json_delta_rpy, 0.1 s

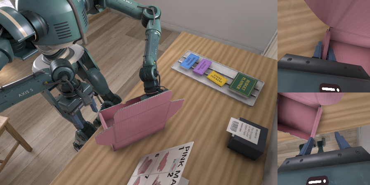R 387 -259 159, 21 1 -98, 2 -100 0, 70. L 587 -49 33, 49 -30 -82, -53 -85 0, 15. Base. Camera 753 -505 744, -34 57 -75, 85 52 0

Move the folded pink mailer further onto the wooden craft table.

{"left": {"position": {"x": 0.4, "y": -0.5, "z": 0.0}, "grip": 0.27}}
